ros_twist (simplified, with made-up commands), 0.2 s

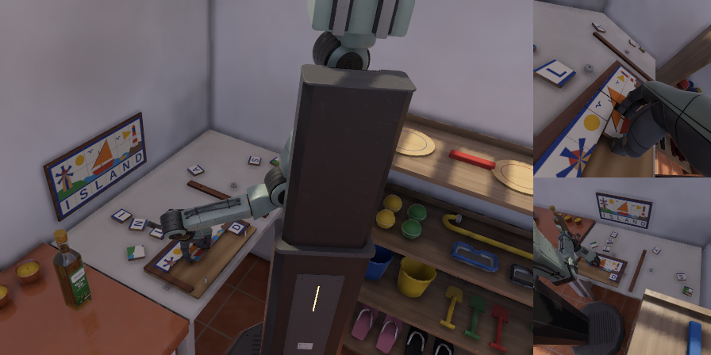R 107 376 33, -1 -1 -100, 88 -48 0, 51, tips 19 20 148, 31 91 150, 8 91 150, -14 52 67. Base. Camera -954 224 1145, 81 -6 -59, -1 -100 8

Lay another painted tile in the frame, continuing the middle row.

twist: {linear: {x: 0.008, y: 0.006, z: -0.015}, angular: {x: 0.00, y: 0.00, z: 0.00}}
gripper: {position: 0.050}
thumb: {thumb_x: 0.004, thumb_y: -0.051, thumb_z: 0.005}
index: {index_x: 0.003, index_y: 0.034, index_z: 0.004}
middle: {middle_x: 0.000, middle_y: 0.030, middle_z: 0.005}
ring: {ring_x: 0.000, ring_y: 0.000, ring_z: 0.000}
cmd_vel: {linear: {x: 0.000, y: 0.000}, angular: {z: 0.00}}
